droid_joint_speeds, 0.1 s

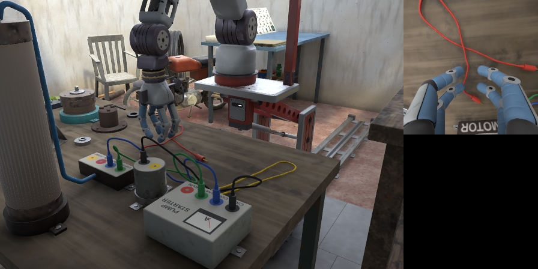R joints -8 37 111 1 34 -80, 779 76 43, -5 1 -100, 5 100 1, 24, tips 18 -20 146, 18 21 146, -18 20 146, -18 -20 147. Torso joints 421. Camera 1405 702 395, -73 -57 -38, -61 80 -1

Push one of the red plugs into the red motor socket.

[0.04, 0.21, -0.50, 0.07, 0.43, 0.49, 0.81, 0.000, 0.000, 0.000, 0.000, 0.000, 0.000, 0.000, 0.000, 0.000, 0.000, 0.000, 0.000, 0.000]
